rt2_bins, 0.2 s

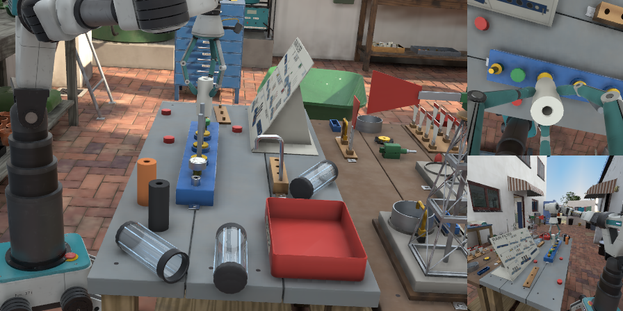R 435 -269 176, -2 -2 -100, -64 -77 2, 36, tips 0 -23 198, 22 13 199, -22 13 199. Base. Camera -129 -1680 574, 40 85 -36, 91 -40 6

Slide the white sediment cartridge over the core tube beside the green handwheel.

0 128 128 110 128 128 128 223 128 128 128 128 128 128 128 128 128 128 128 128
